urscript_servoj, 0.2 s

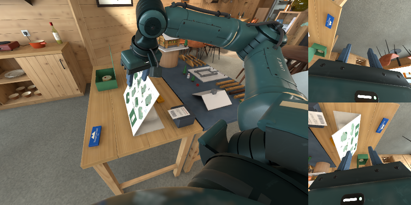R joints 118 62 -93 123 90 -89 62, 434 -239 374, 43 0 -90, 0 100 0, 50. L joints 116 62 -91 124 90 -90 62, 430 240 373, 43 0 -90, 0 100 0, 50. Torso joints 450. Base. Head -38 40. Camera 97 -53 587, 60 -47 -64, -62 -79 0
servoj([2.0578, 1.0769, -1.6275, 2.1546, 1.5758, -1.5463, 1.0739]) # right
rq_move(138) # right
servoj([2.0268, 1.0895, -1.5903, 2.1706, 1.5675, -1.5625, 1.0805]) # left
rq_move(139) # left
set_torso([0.450])
set_base([0.000, 0.000, 0.0000])
set_head([-0.6649, 0.6991])

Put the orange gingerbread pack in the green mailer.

servoj([2.0563, 1.0771, -1.6283, 2.1524, 1.5749, -1.5447, 1.0717]) # right
servoj([2.0258, 1.0867, -1.5912, 2.1675, 1.5670, -1.5624, 1.0801]) # left
set_base([-0.002, -0.025, 0.0343])
